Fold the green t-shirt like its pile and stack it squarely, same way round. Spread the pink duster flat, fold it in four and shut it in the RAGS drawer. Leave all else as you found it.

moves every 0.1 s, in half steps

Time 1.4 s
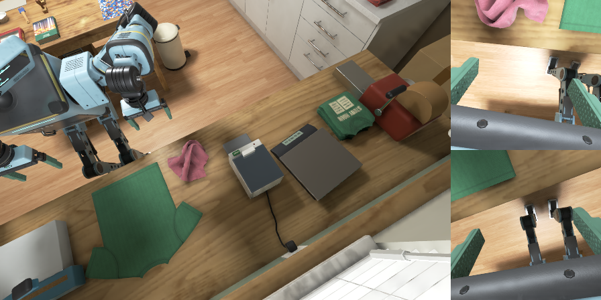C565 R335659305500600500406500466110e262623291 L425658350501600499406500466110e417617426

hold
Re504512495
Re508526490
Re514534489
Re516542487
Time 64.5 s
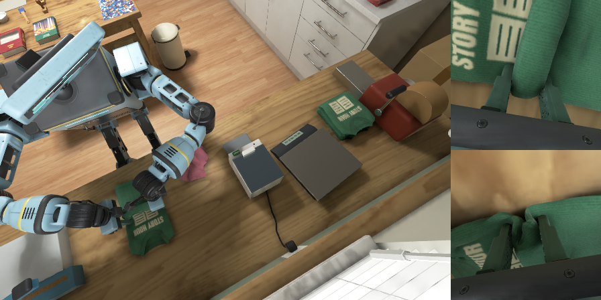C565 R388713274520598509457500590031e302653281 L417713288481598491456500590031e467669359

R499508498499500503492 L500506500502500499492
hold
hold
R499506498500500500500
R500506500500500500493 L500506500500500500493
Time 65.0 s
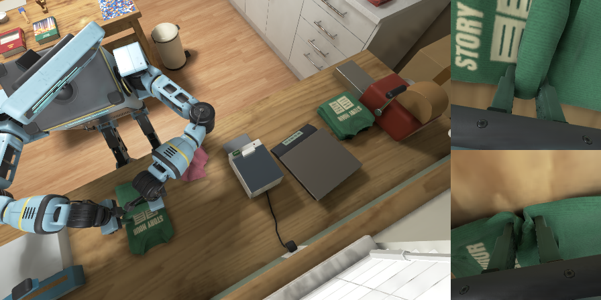C565 R388713274519598509457500590023e303653281 L417713288482598491456500590023e467668358

hold
hold
R499508498
R499508498500500500494 L502506499501500502494
hold
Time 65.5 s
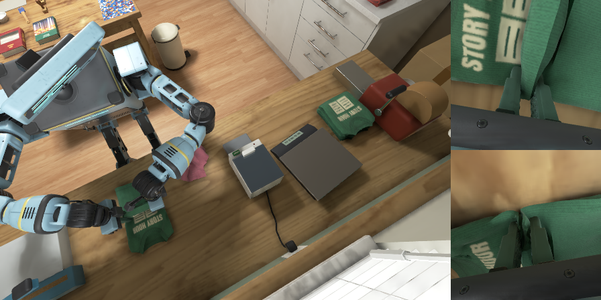C565 R388713274519598509457501590012e302653281 L417713288481598491456500590013e467669359

L501508502502500499500
R499506498
R499506498501500502494 L503506501502500499494
R499508498501500502494 L503506501500500500494
R500508500500500500495
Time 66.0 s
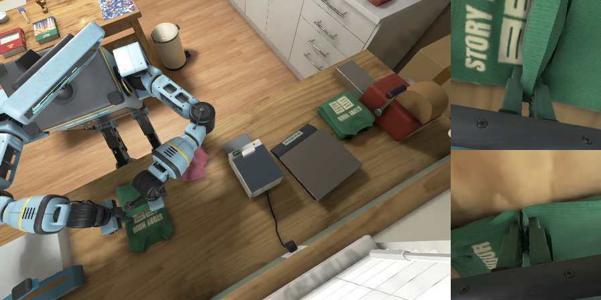C565 R388713274519598509457500590009e303653281 L417713288481598490457501590009e467669359

R499506498500500500495
hold
L500508500
R499508498
L501506502
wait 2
R499496498 L502496499
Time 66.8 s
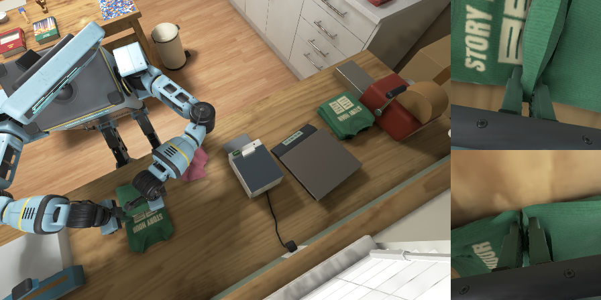C565 R388713274519598509457500590009e302653281 L417713288482598490456501590009e467669359

R500486500 L502484499503500501500
R500474500 L502474499
R500466500499500503500 L500468500
R502464499 L500464500
R500464500 L500462500502502499500
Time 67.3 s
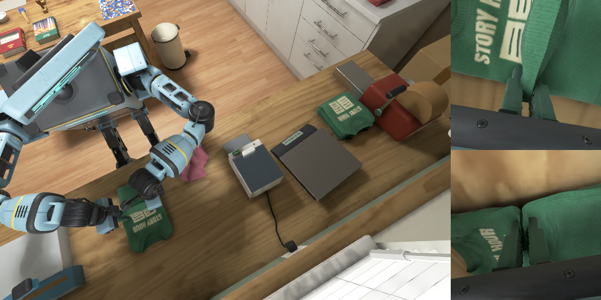C565 R389705274518598509457500590009e303650281 L417705288481598491457500590009e467666358

R499462498 L500462500
R499460498497500499500 L499460498499500498500
R500458500496500498500 L499458498496500498500
R500458500496500498500 L500458500496500498500e500472500
R500458500496500498500 L500458500496500498500
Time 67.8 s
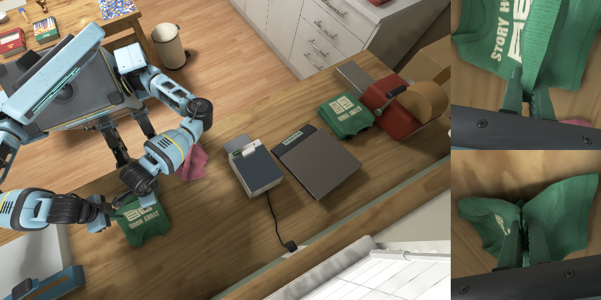C565 R388694274519598506457503590009e302644282 L417693288483598490457502590009e466660357

R501456502496500498500 L500456500494500499500
R499456503494500499500 L498456501494500499500
R499458503494500499500 L499458503496500498500
R499460503492498495500e492474505 L499460503492500495500
R498460501490498495500e485470507 L500460500490500495500
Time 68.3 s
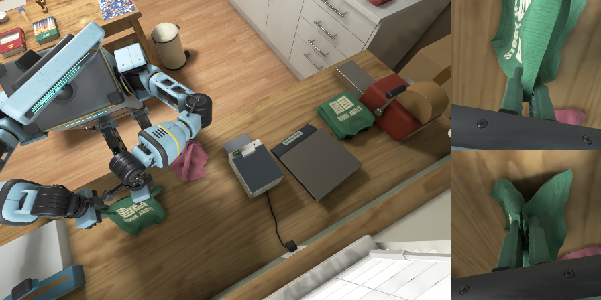C565 R388682275522598501457509590009e301638283 L417682288486598484457509590009e466654357

R498462501487498494500 L498460501487498494500
R499464503487498494500 L498464504487498494500
R499466503488498493500 L498466504487498494500
R498468504488500493500 L498468504488500493500
R498472504488500493500 L498472504490500495500
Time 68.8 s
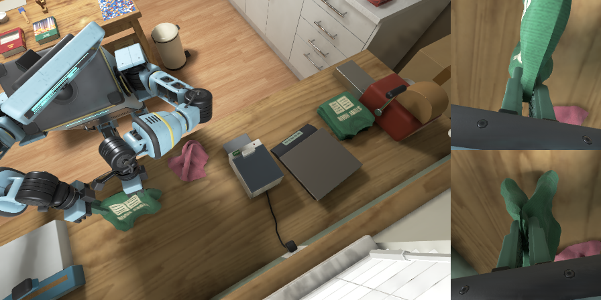C565 R388673276528596490457522587008e297631285 L416672289491596472457522588009e467649359

R498476504490498495500 L499476506491500497500
R499486503 L499486503
hold
hold
hold
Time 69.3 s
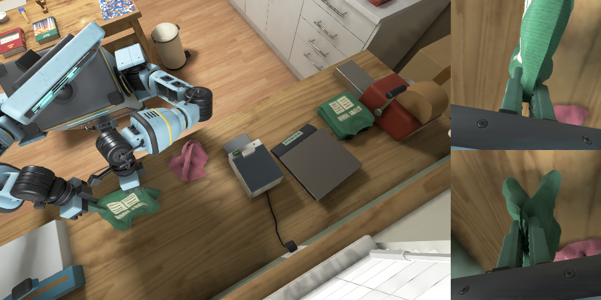C565 R388670276529595487456525586008e296629286 L416670290492595469457525587009e467647360

hold
hold
hold
L500500500499498498500
hold
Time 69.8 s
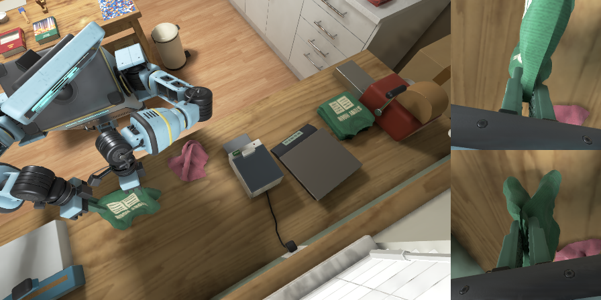C565 R388671276529595487456525586008e296629286 L416670290493595469457525587009e467647360

hold
hold
hold
hold
hold
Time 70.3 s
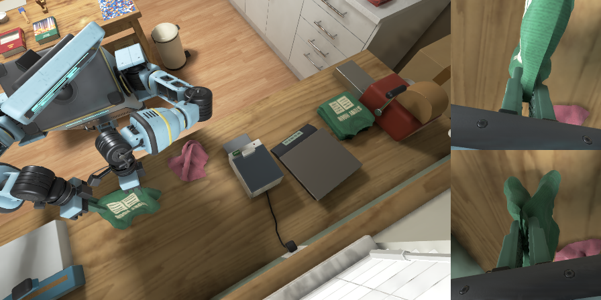C565 R388671276529595487456525586008e296629286 L416670290493595469457525587009e467647360

hold
hold
hold
hold
hold
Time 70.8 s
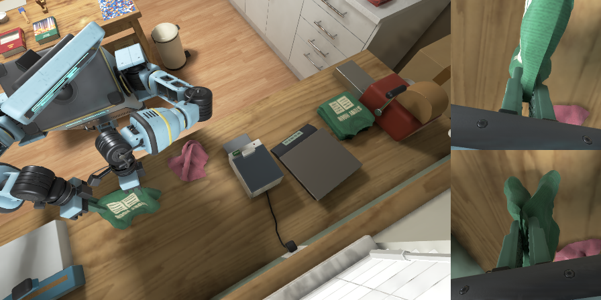C565 R388671276529595487456525586008e296629286 L416670290493595469457525587009e467647360

hold
hold
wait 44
R500496500493500497500 L499498503494500499500
R500494500488500493500 L499494503490500495500
R498492501486500493500 L499492503486500493500
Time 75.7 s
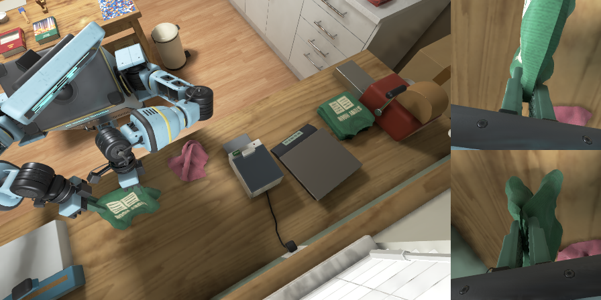C565 R388670276532593482457531585008e295629286 L416669290495593464457531585009e468647361

R497492499486498493500 L498492501483500492500
R498490501483498492500 L499492503483500492500e510492515
R500490500482500490500 L499490503483500492500e506488513
R499490503482500490500 L499490503482498490500
R498490501482498490500 L499492503482498490500
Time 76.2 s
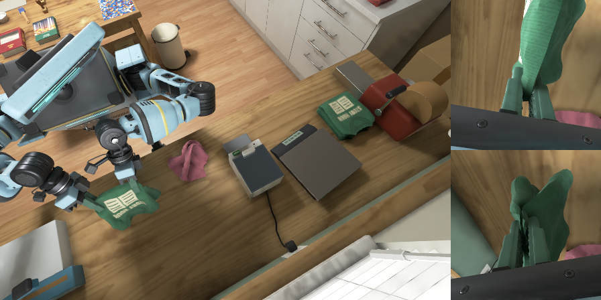C565 R387667277539586468460548578008e290627286 L416667291503586449460547578009e470646364

R498484501481498489500 L498486501479500490500
R499488503481498489500 L498488504479500490500
R498488504479500490500 L498488504479498490500
R497486502478500488500e488508496 L499486503479498490500
R497486502478498488500e490512495 L499486503478500488500
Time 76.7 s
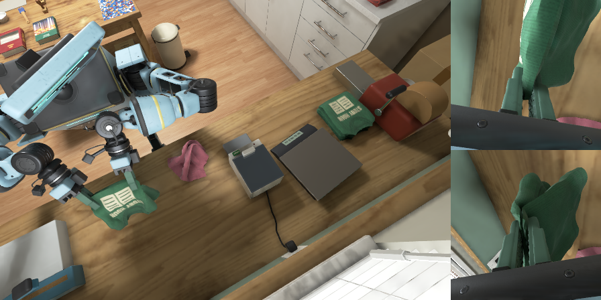C565 R387664277548574453465566567008e286626286 L415663292512574434465566567009e471645367

R499486503478498488500 L498486504478500488500
R499486503478500488500 L497486507479500490500
R498484504478500488500 L499484506479500490500
R496484505479500490500 L498486504478500488500
R498484504479500490500e498508497 L498486504478500488500
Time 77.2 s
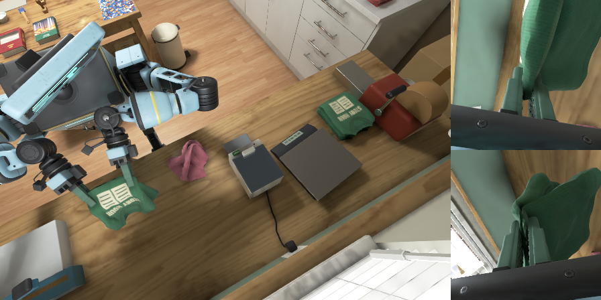C565 R386659278555557440473581552008e284626287 L414659293519557420473581552009e472645369

R498486504479500490500e502520492 L499486506479500490500
R498486504479500490500e500516493 L499486506482500490500
R498486504481500489500 L498484504482500490500
R498486504482500490500 L498486504482500490500
R498488504483500492500 L498488504483500492500
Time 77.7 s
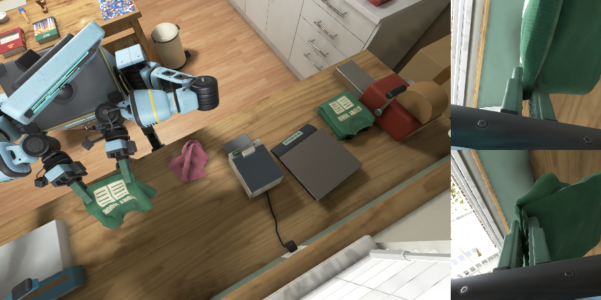C565 R386656279560540431481591536008e283629285 L414655294523540411481591536009e473645369

R498488504483500492500 L498488504485500491500
R498488504486500493500 L498488504486500493500
R499490506488500493500 L498490504487500494500
R498494504492500495500 L499494503492500495500e499492503
hold
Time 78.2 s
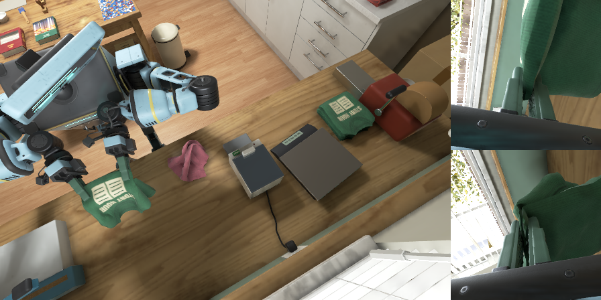C565 R385653280562530427486595527008e284629285 L413652295525530408486595527009e473644369

hold
hold
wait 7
B499503501
B497507502
B496513503
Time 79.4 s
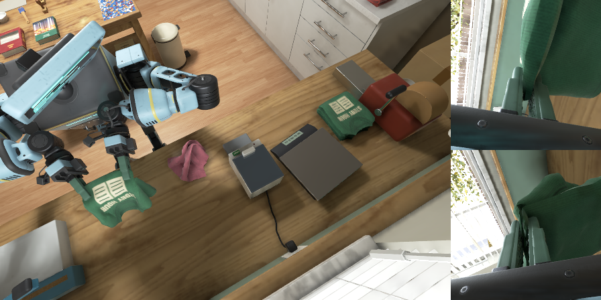C565 R386653281562530428486595527008e285629286 L414653296525530408486595527009e474644371

B494519504
B493524506
B491527507
B490530507
B489533508
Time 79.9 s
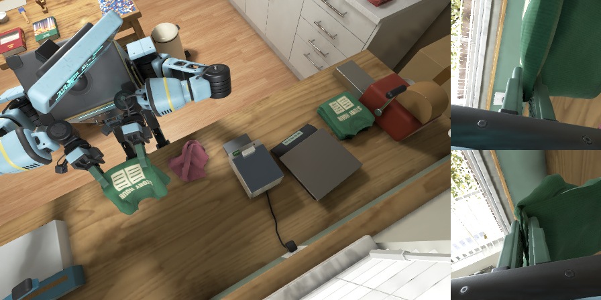C565 R400653292564530429485595527008e298629294 L427653307527530409485595527009e485644383

B489535508
B489536509
B488536509
R500500500 B488535508
B489532508
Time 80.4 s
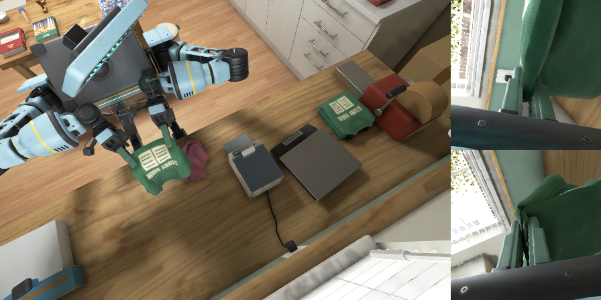C565 R419653308566530431484595526008e317629306 L446653324530530410484595526009e501644401

B491530507
B492527507
B493523506
B494518505
B495514503
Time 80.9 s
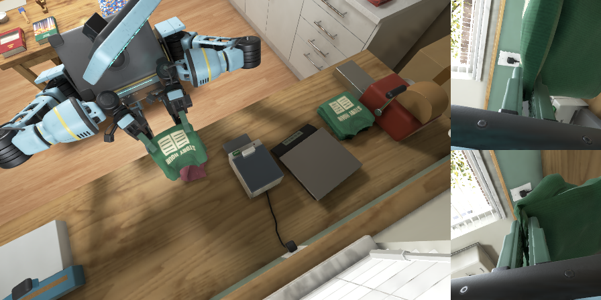C565 R433653319568530433484595526008e331629315 L460653336533530410484595526009e512644415

B497509502
hold
B500501500
B500502499
B500505500
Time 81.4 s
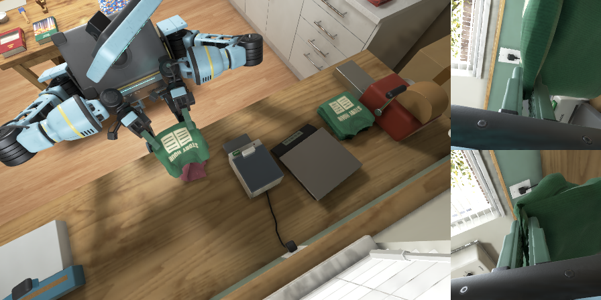C565 R435653321568530433484595526008e333629317 L461653338533530410484595526009e514644417

B500508500
B500510500
B500511500
B500513500
B500515500
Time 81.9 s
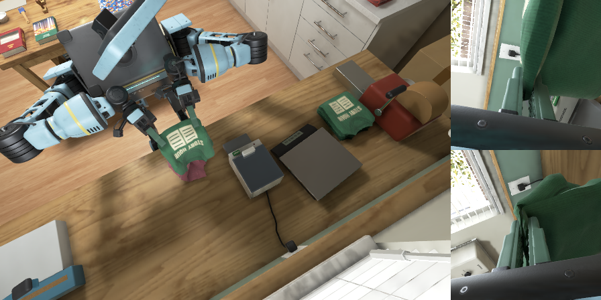C565 R440653323568530433484595526008e338629319 L466653341533530410484595526009e519644420

B500518500
B500519500
B500521500
B500523500
B500524500
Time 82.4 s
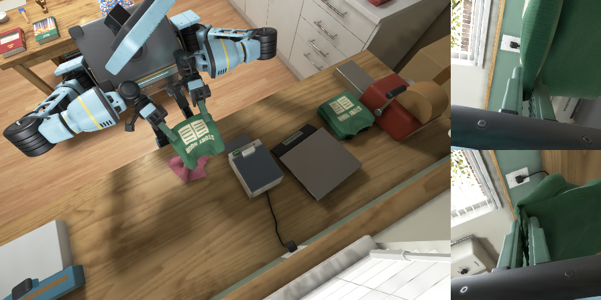C565 R449653328568530433484595526008e348629325 L476653346533530410484595526009e529644425

B500526500
B500527500
B500528500
B500530500
B500532500
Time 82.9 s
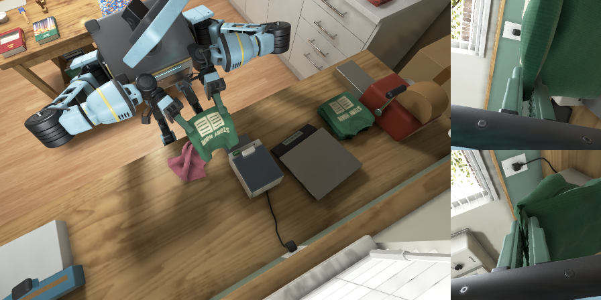C565 R463653335568530433484595526008e361629332 L489653353533530410484595526009e543644432

B500533500
B500534500
B500535500
B500536501
B500537501
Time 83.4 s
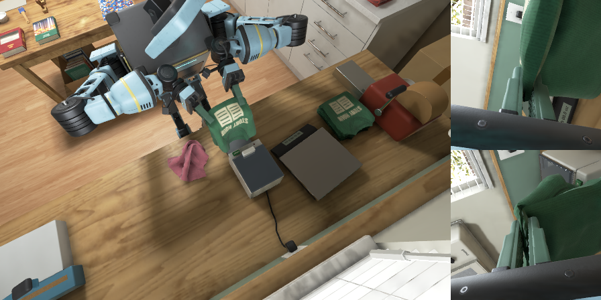C565 R480653344568530433484595526008e378629340 L507653362533530410484595526009e559644440

B500538500
B500538500
B500538500
B500540500
B500540500
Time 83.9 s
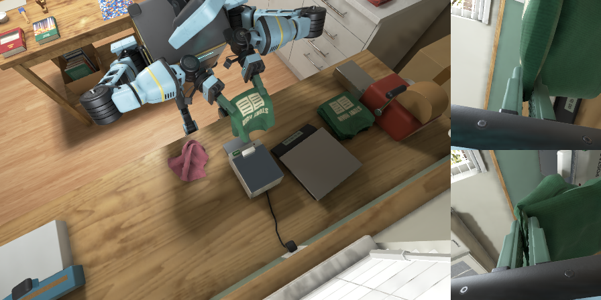C565 R499653354568530433484595526008e397629350 L525653371533530410484595526009e578644450

B500540500
B500540500
B500540500
B500540500
B500540500
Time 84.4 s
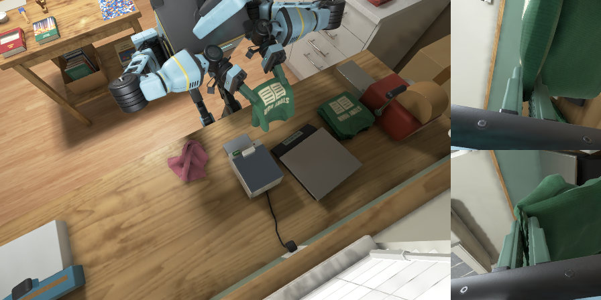C565 R518653365568530433484595526008e417629360 L545653382533530410484595526009e598644461

B500540500
B500540500
B500539500
B500538500
B500537500
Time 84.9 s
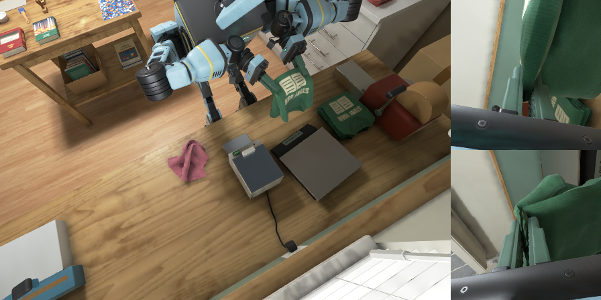C565 R538653375568530433484595526008e436629370 L564653392533530410484595526009e617644471

B500537500
B500536500
B500535500
B500534500
B500533500
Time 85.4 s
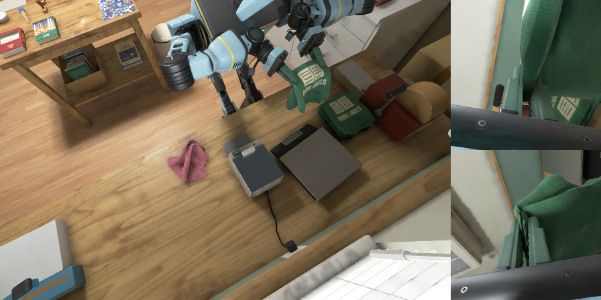C565 R555653384568530433484595526008e454629380 L582653401533530410484595526009e635644480

B500531500
B500530500
B500529500
B500528500
B500526500
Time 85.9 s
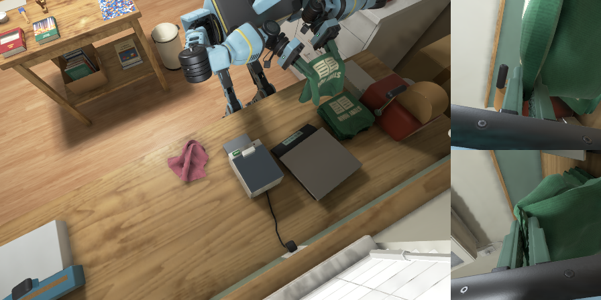C565 R570653391568530433484595526008e468629387 L596653409533530410484595526009e649644487

B500524500
B500522500
B500520500
B500519500
B500517500
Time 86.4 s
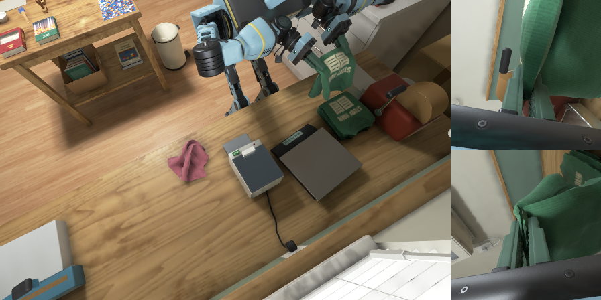C565 R580653397568530433484595526008e479629393 L607653414533530410484595526009e660644493

B500515501
B500513501
B500511500
B500509499
B500507500
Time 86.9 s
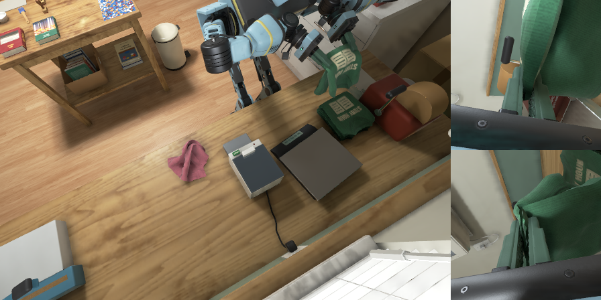C565 R587653400568530433483595526008e485629396 L613653417533530410484595526009e666644496

B500505500
B500504500
hold
hold
hold
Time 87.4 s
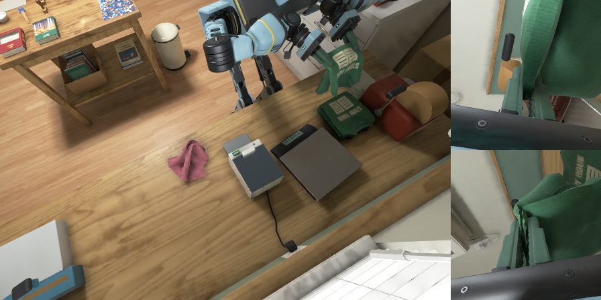C565 R588653401568530433483595526008e486629397 L615653418533530410484595526009e667644497

hold
hold
R499500498 L499500498
R495502489500502500500 L497502488499502498500
R490504478 L494504475497502499500
R490504470501502502500 L491504468497502499500
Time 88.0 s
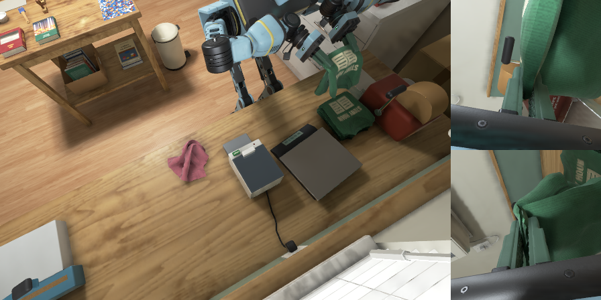C565 R587654399567530433484595526008e485630396 L614653415532529410484595525009e667645495

R488504467501504502500 L491504463496504498500
R490504466503504501500 L492506462496504498500
R492504465503504501500 L494506461496504498500
R492504462501504502500 L495506458496506498500
R494506461501504502500 L496506457496504498500
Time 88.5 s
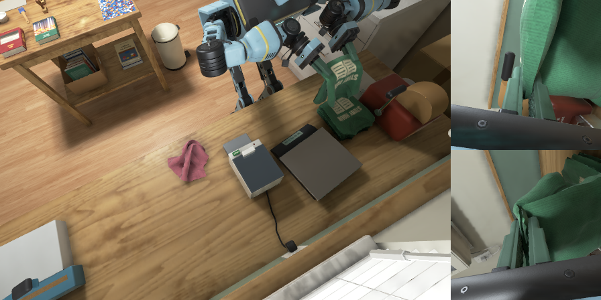C565 R584655389564533431483594529008e479633395 L612654405529526408487596523009e664647490

R497506459503506501500 L501508457494504499500
R501508457e494506499 L504508455493504497500e497508488
R505508456500502500500e494506499 L507508455493504497500
R507508455500502500500e499508498 L507508452493504497500
R508510454500502500500 L509512451493502497500
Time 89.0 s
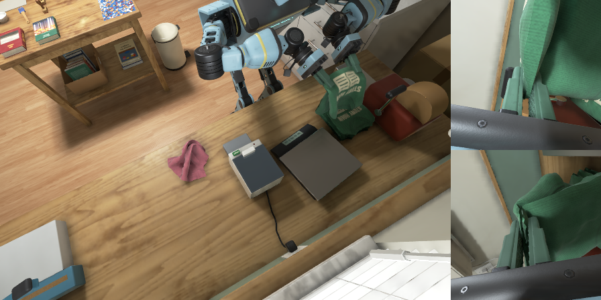C565 R585657377562535429483593532008e478635394 L613657392527521406490598519009e662650486

R510510453498502501500 L512512452493502497500
R510510453 L512510452493502497500
R513512454499502498500 L511510450492502495500
R514510451 L512510449492502495500e490512485
R515508453500502500500 L515510453493502497500e492508488
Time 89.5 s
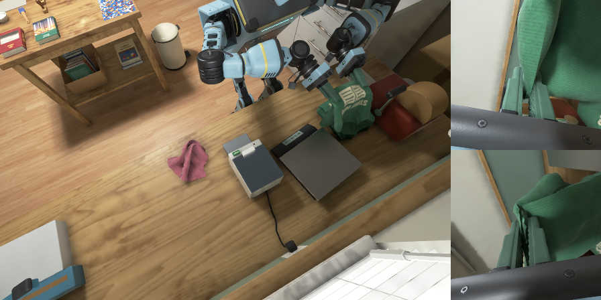C565 R588660364560535428484593532008e479639393 L616660378526514404493599513009e660655482

R516504454 L516506454493502497500
R516504454 L517504453495502496500
R517504456e516502499 L518504455495500496500
R518504458 L518504458494500499500
R519502459 L519504459494500499500
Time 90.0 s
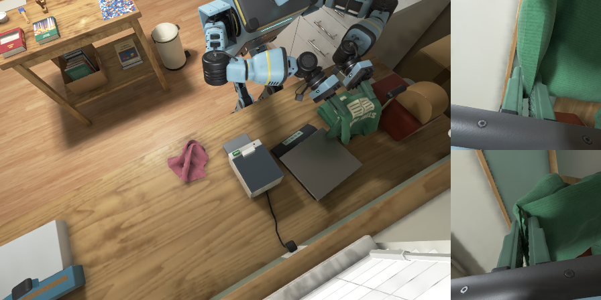C565 R593662351560535428484593532008e483640393 L621661365525509404496600508009e657658478

R520504461 L517502460496500498500
R520502461 L518502462496500498500
R519502464 L519502464496500498500
R519502466 L519502466496500498500
R518500469 L518500469496500498500e488500489
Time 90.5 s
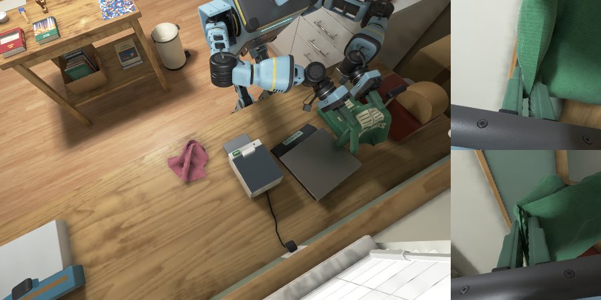C565 R598663341560536428483593532008e490642393 L626662355526506403498600505009e653660474

R518500472 L516500473496500498500e489500490
R514500474 L515498476496500498500e491502489
R507500486e513500501 L507502486
Re501494502 L502498496
hold
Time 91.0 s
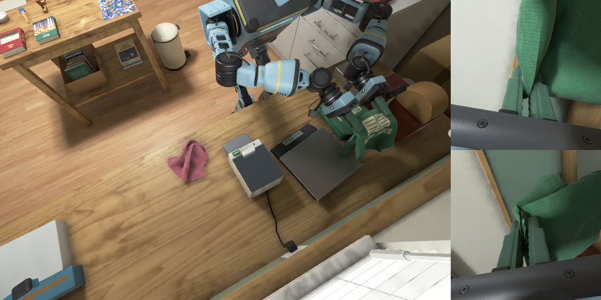C565 R601662336560535428484593532008e494642393 L629662350525504403499600503009e651660471

hold
hold
hold
R500500500 L500500500
hold
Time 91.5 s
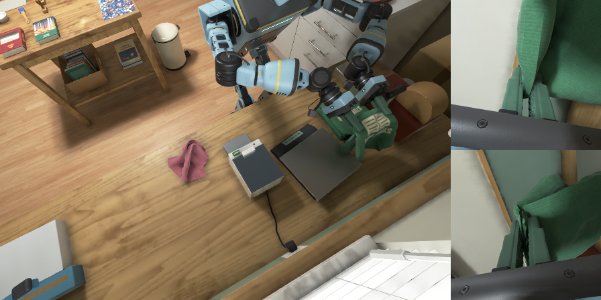C565 R601663336560535428484593532008e494642393 L629662350525504403499600504009e651660472

hold
hold
hold
hold
hold
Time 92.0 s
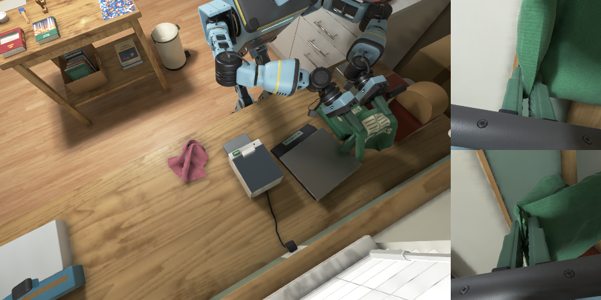C565 R601663336560535428484593532008e494642393 L629662350525504403499600504009e651660472

hold
hold
hold
hold
hold
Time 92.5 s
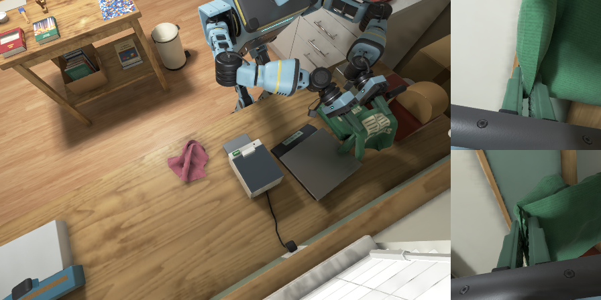C565 R601663336560535428484593532008e494642393 L629662350525504403499600504009e651660472

hold
hold
hold
hold
R500510500 L500510500
